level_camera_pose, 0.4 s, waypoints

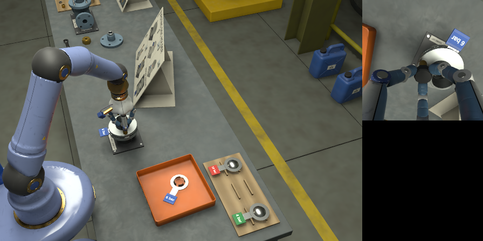R -223 1079 993, -1 100 -1, -27 1 96, 25, tips 0 -20 146, 19 9 146, -18 11 146. Base. Camera 1222, 0 73 68, 100 0 0
R444770498499600499473501596025t500500500i500500500m500500500 B500500500

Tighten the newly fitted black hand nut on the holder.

R445770499500600499559501580011t500515493i476492487m520486488
